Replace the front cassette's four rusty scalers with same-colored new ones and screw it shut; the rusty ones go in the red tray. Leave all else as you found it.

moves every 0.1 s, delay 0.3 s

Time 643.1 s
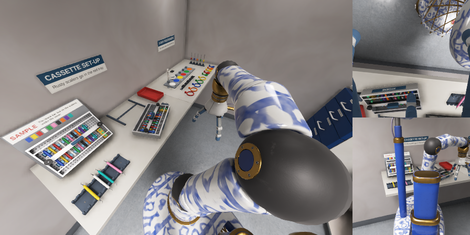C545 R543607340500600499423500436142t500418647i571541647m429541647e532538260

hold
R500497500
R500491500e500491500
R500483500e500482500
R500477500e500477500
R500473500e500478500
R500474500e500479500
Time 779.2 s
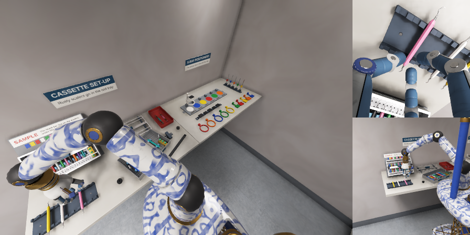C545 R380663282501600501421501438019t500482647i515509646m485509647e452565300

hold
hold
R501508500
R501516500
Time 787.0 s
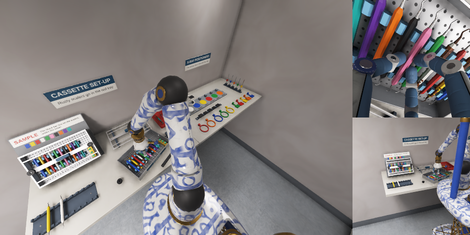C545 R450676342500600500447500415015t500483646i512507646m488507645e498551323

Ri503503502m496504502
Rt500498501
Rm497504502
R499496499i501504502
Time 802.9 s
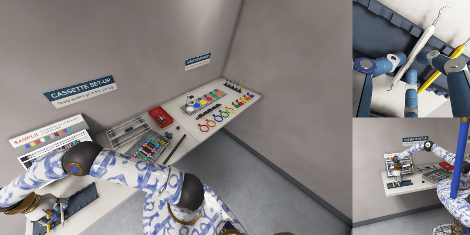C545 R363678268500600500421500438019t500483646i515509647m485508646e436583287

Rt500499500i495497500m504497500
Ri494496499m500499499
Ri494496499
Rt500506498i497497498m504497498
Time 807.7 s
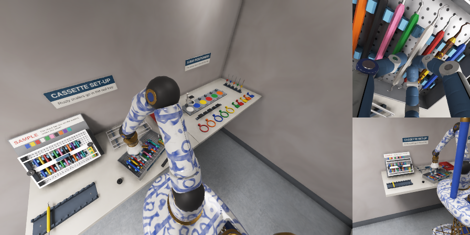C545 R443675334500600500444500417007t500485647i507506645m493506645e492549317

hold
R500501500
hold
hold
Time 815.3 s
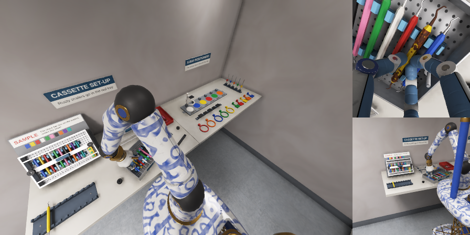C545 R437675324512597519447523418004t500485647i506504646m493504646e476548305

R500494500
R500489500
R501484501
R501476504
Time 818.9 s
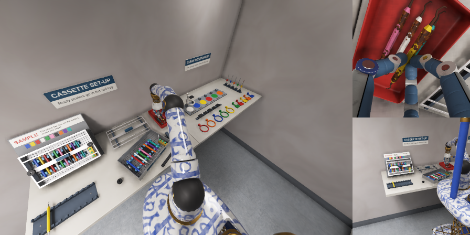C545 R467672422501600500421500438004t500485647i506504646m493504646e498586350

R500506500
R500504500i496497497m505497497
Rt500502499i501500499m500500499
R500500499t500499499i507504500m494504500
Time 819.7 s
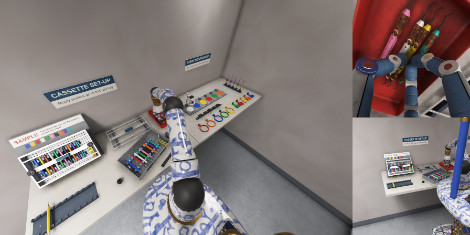C545 R466678422500600500421501438008t500485646i509505645m491505646e498589351

hold
R500489500m499501500
R499476499
R495466493
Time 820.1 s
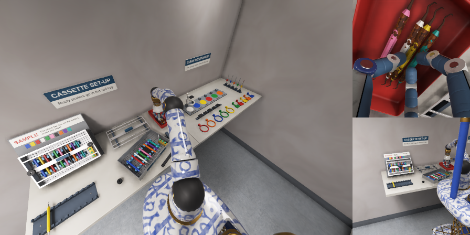C545 R467678422500600500421501438018t500483647i515508646m486508646e498589351

R489466484
R479474471
R471486459499500501500e497469481
R466494452e495471480
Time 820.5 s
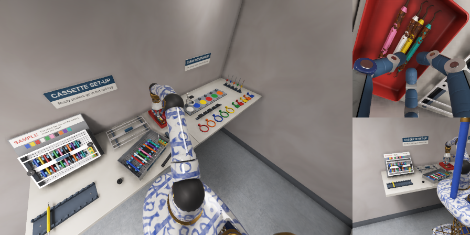C545 R465668420500600500421501438019t500483647i515508646m485509646e498584349

R465498449e491474479
R464500448
R464500448
R464500448
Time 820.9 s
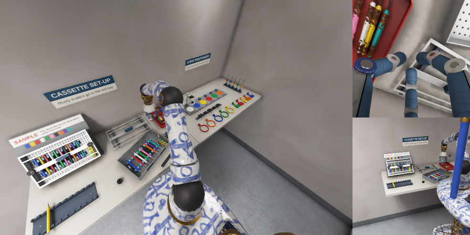C545 R453662403500600500421500438019t500483647i515509646m485509646e496571341

R464499448
R464499448
R464500448
R464500448
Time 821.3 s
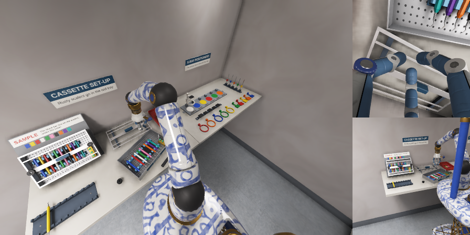C545 R438662381500600500421500438019t500483647i515509646m485509646e490562332

R464500448
R464499448
R464499449
R464500449
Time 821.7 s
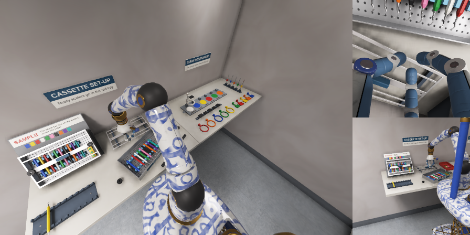C545 R423662359500600500421500438019t500483647i515509646m485509646e483557324

R464500448
R464500448
R464500448
R465500448
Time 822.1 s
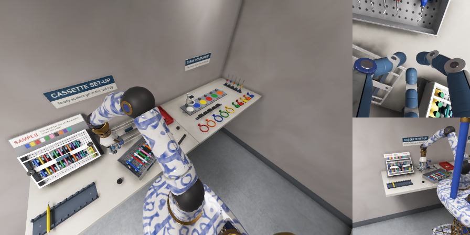C545 R408662337500600500421500438019t500483647i515509646m485509646e474556316

R464499448
R464500449
R464500448
R465500448
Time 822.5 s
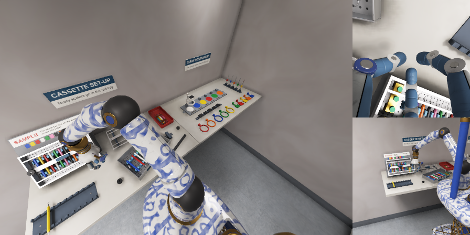C545 R393662316500600500421500438019t500483647i515509646m485509646e463558308

R464500448
R464500448
R464500448
R465500449
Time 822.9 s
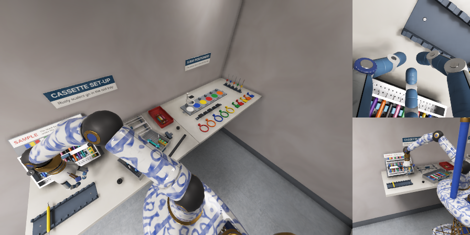C545 R377662294501600500421501438019t500483647i515509646m485509646e452564299

R467500451
R471501457
R476503466
R485509479
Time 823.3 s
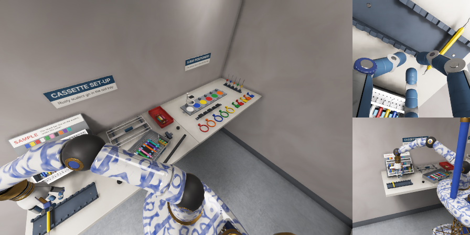C545 R363662272501600500421501438019t500483647i515509646m485509646e440575287

R492514489
R497510496
hold
hold
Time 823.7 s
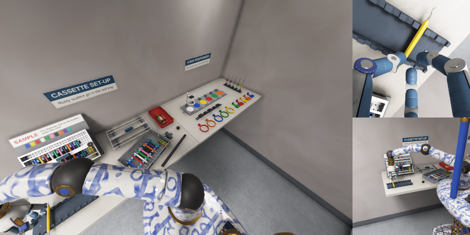C545 R354665260501600500421501438019t500483647i515509646m485509646e433588276

R500499501
R500501501
R500509501
R501516502
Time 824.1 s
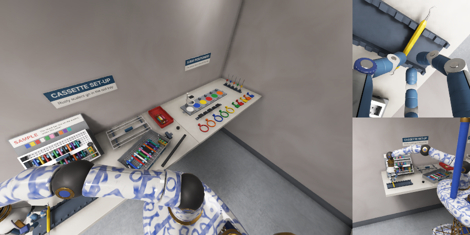C545 R353667259500600500421500438019t500483647i515509646m485509646e432590275

R500517502
R500514501
R500511500
R500510500
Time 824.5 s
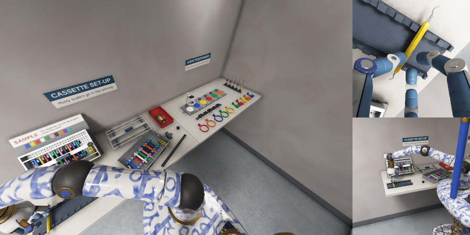C545 R354671260500600500421500438019t500483647i515509646m485509646e432591275

R500509500
R501509500
hold
R500502500
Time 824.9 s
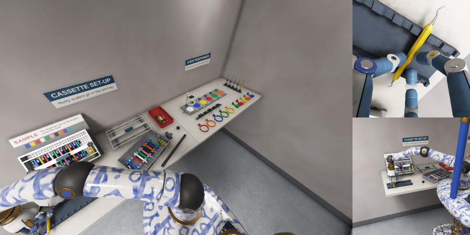C545 R353676260500600500421500438019t500483647i515509646m485509646e431593276

hold
Rt500505500i496498500m504497500
hold
Rt500501500m504497500
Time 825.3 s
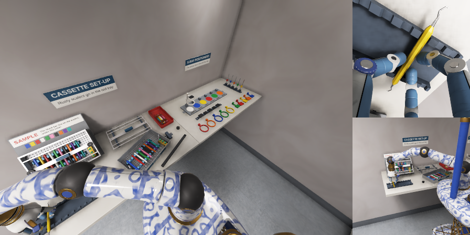C545 R353678260500600500421500438019t500483647i515509646m485509646e430594276

Ri501500499m505497499
Rm506496499
Ri502500500
Rt500504498i498498499m502498498
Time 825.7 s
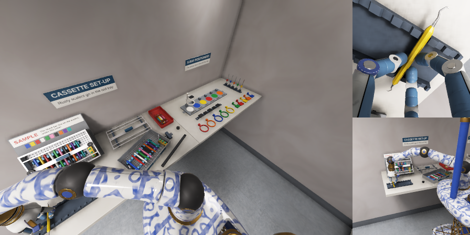C545 R353678260500600500421500438015t500484647i512508647m487508647e430594276

Rt500508497i493496497m505496496
Ri492496497m506495496
Rt500507497i495496497
Ri496496498
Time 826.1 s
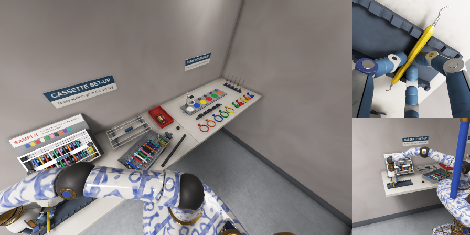C545 R353678260500600500421500438013t500484647i513508646m490507647e430594276

hold
hold
R500496500
R500493500
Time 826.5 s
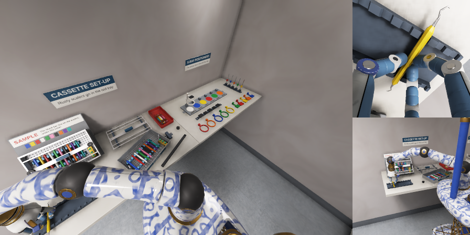C545 R353678260500600500421500438009t500485647i509507645m492507646e430594276

R500490500
R501487500
R501477500
R503469502
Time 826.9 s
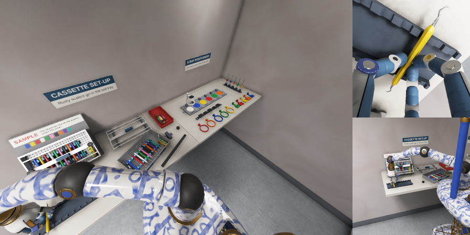C545 R353676260500600500421500438009t500485647i509507645m492507646e431594276

R510471508500499500500
R520478516500497500500
R532488527500496500500e523459529
R542495534500495499500
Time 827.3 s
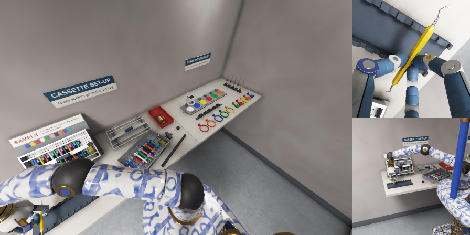C545 R354666261500600500421500438009t500485647i509507645m492507646e432589276

R548499538500495499500
R550499539500495499500
R551499539499495499500
R551500540499494499500
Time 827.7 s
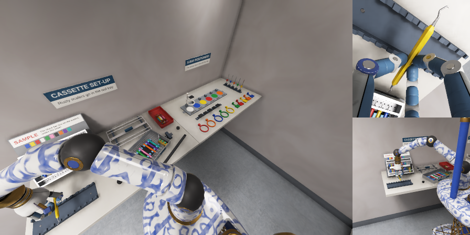C545 R369662272499600500425500433009t500485647i509507645m492507646e441573286

R550500540500494499500
R550499539500494499500
R550499539500495499500
R550500540500495499500
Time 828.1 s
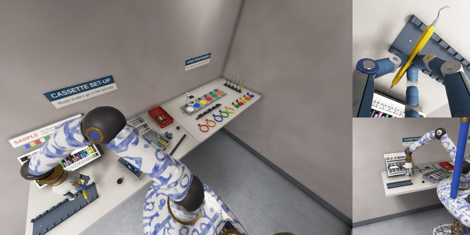C545 R390662288499600500431499428008t500485647i509507645m492507646e457558296

R550500540500495499500
R550499539500494499500
R549499538501494499500
R546501536501495499500
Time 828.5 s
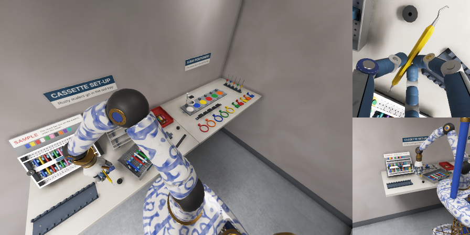C545 R411662304499600499437499422008t500485647i509507645m492507646e472549302

R539505531500496499500
R531510525500497499500
R519515515500498499500
R509517506
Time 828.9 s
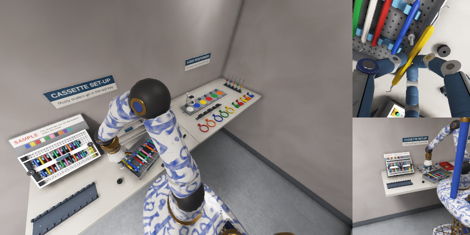C545 R431663320499600500443500418008t500485647i509507645m492507646e486544304

R502512501
hold
R500500500
hold
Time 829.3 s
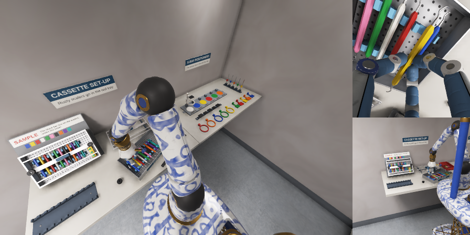C545 R438669325500600499445499416008t500485647i509507645m492507646e489545308

hold
hold
R500506500
R499512500
R499513500
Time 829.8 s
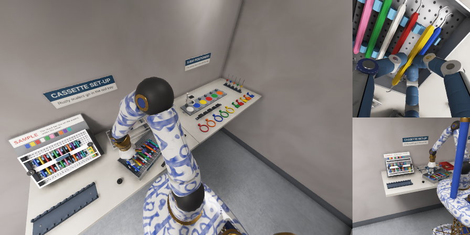C545 R438669325500600500445500416008t500485647i509507645m492507646e488545308

R500511500
R501508499
R501506500
R500504500
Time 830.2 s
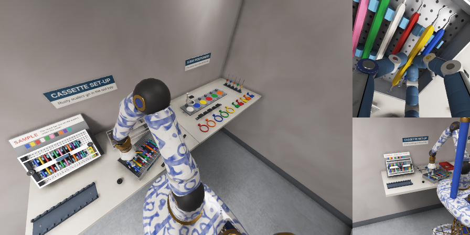C545 R438674325500600499445500416008t500485647i509507645m492507646e486547310

R500504500
hold
R500501500
hold
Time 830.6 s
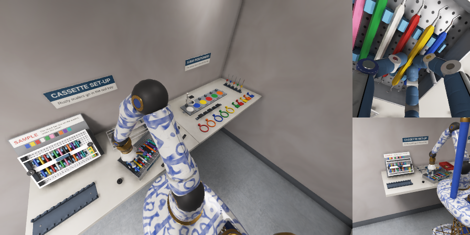C545 R438676325500600500445500416008t500485647i509507645m492507646e484548312

hold
R500499500
Rt500506497
Rt500504498i500498499m501497498
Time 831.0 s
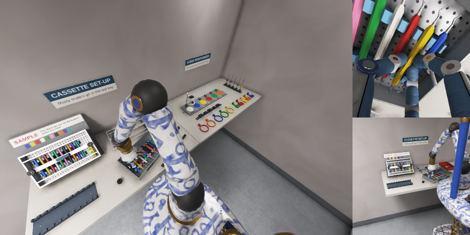C545 R438677325500600500445500416008t500485647i509507645m492507646e484549312

Rt500500499i504501501m496500500
Rt500497500i507502502m492502501
Ri507502502m492502501
Ri506502502m493503501
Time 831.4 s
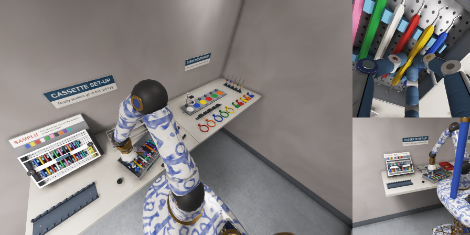C545 R438676325500600500445500416009t500484647i509507645m492507646e484548312

Rt500498500i505502501m495503501
Rt500497500i504503501m496503501
hold
Rt500497501
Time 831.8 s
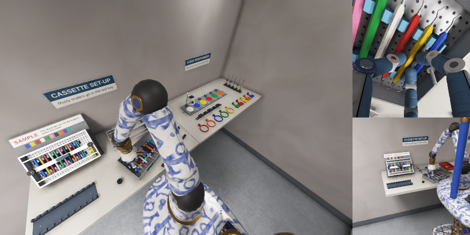C545 R438676325500600500445500416018t500483646i515508646m485508646e484548312

hold
R500499500m498503501
R500490500i501503501
R501480500500501500500
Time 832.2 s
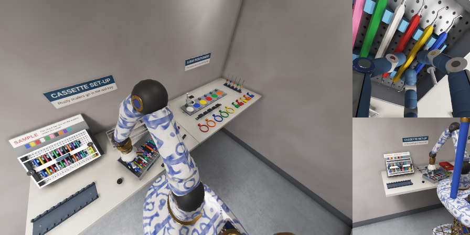C545 R438676325500600500445500416021t500482646i517508646m483508646e484548312

R505469502500504500500t500501500i499500500m501500500
R511464505500508500500t500497500i502501500m499501500
R523470510500516500500t500493500i506503500m495503500
R535481516500526500500
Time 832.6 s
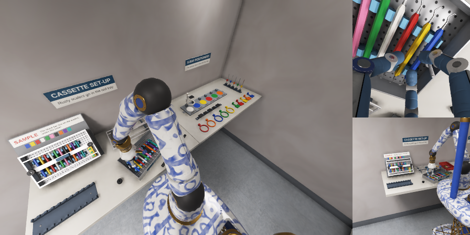C545 R438671325500600500444500417026t500480647i518511647m482511647e486546310

R544491521500534500500
R550497523500538500500t500498500
R554499524500539500500
R554500524500540500500
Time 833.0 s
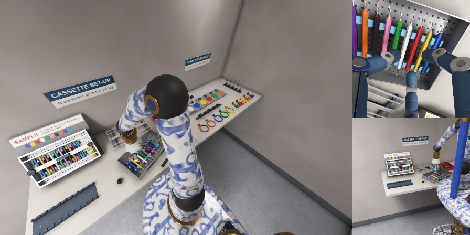C545 R449660330500600500423500436036t500474647i522513647m478513647e496540300

R554500524500540499500
R553500524499539499500
R552500523500538499500
R549501522500536499500
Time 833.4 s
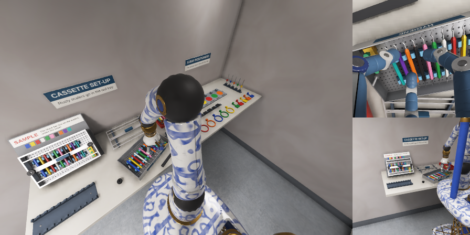C545 R471660340499600500401499489039t500473647i524514647m477514647e503537296

R539507518500529499500
R529515513500521499500
R516519507500512499500
R507517503500505499500
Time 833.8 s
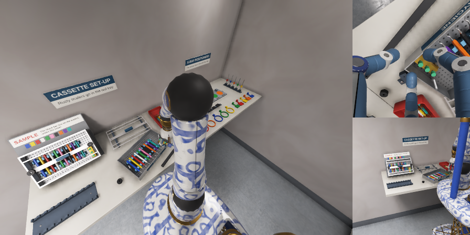C545 R492660349499600500409499541039t500473647i524514647m477514647e508537297

R502511501
R500504500
R499500499501500500500
hold
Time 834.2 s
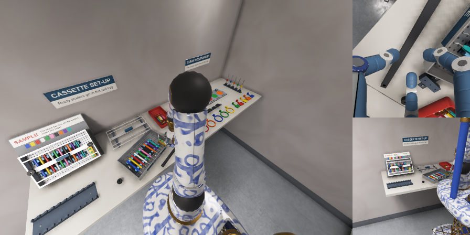C545 R498667352500600499416500555039t500473647i524514647m477514647e509540304

hold
R501509500499500499500
R501517500499499498500
R501521501499499498500
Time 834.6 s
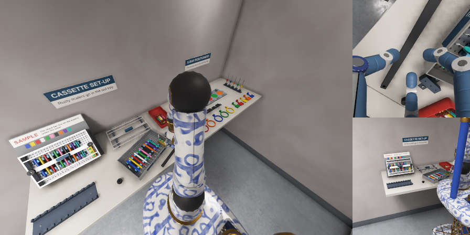C545 R498668352500600500417500555039t500473647i524514647m477514647e509540304

R501519500499499498500
R501515499
R500511499
R500510500
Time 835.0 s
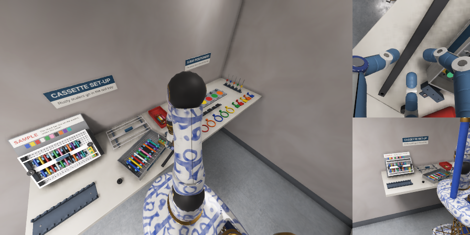C545 R498674352502600498416503554039t500473647i524514647m477514647e508542310

R500510500
R500509500
R500508500
R500505500
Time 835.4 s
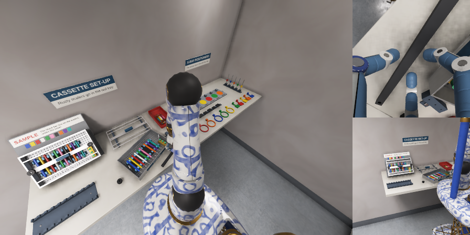C545 R498679352503600498416503554039t500473647i524514647m477514647e506545315

Rt500503500i497498500m503498500
Rt500509500i492496500m508495500
Rt500503500i498499500m502499500
Rt500505498i494497498m507496498
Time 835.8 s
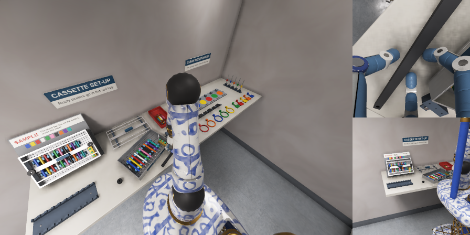C545 R498681352502600499416503554038t500473647i524513646m477513647e506546317

Rt500505498i493496498m507496498
Rm507496498
hold
R500502500i498498499m502497499
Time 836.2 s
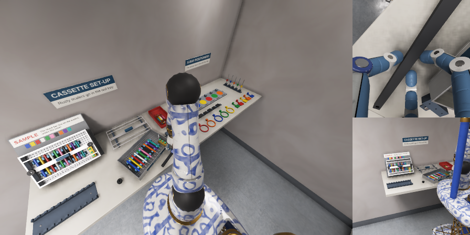C545 R498682352502600499416503554026t500479646i518511645m483510645e506546317

Rt500504499
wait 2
R500499500
R500495500
R500491500i499497499m501496499
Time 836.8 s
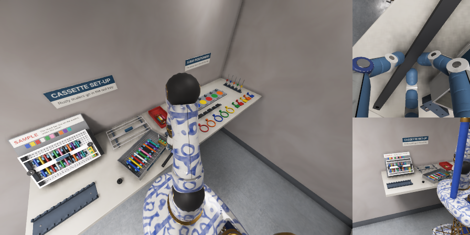C545 R498682352503600498416503554020t500481646i515510645m486509645e506547318

R499487500
R499481500
R500474500
R500471500
